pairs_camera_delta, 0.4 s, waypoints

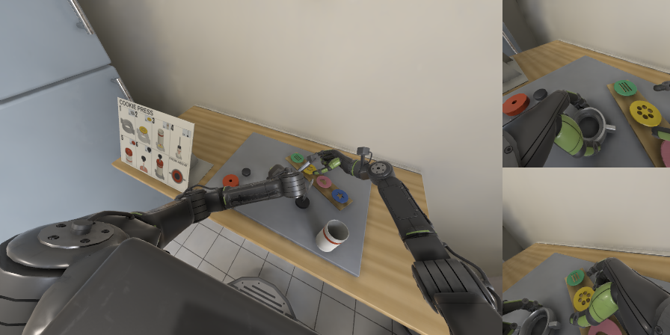R 265 -16 692, -80 26 54, 19 -74 64, 55, tips 15 -1 124, 15 94 126, 6 43 74, -10 40 66, -22 39 59. L 141 48 686, 40 38 83, 60 58 -55, 67, tips 15 -6 124, 23 -86 125, 6 -91 125, -10 -43 56, -22 -42 51. Base. Camera 591, 0 -65 -76

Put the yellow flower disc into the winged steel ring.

R: position x=+3 y=+4 z=+11 rotation rx=-0.5 ry=+0.8 rz=-1.3 grip=+1 thumb thumb_x=+0 thumb_y=+0 thumb_z=+0 index index_x=+0 index_y=+1 index_z=+0 middle middle_x=+0 middle_y=+0 middle_z=+1 ring ring_x=+0 ring_y=+0 ring_z=+0 little little_x=+0 little_y=+0 little_z=+0 | L: position x=-1 y=+2 z=+1 rotation rx=-0.1 ry=+0.0 rz=+0.1 grip=-15 thumb thumb_x=+3 thumb_y=-37 thumb_z=-7 index index_x=-2 index_y=+18 index_z=-2 middle middle_x=+0 middle_y=+19 middle_z=-3 ring ring_x=+0 ring_y=+0 ring_z=+0 little little_x=+0 little_y=+0 little_z=+0 | base forward=+0 left=+0 turn_left=+0.0
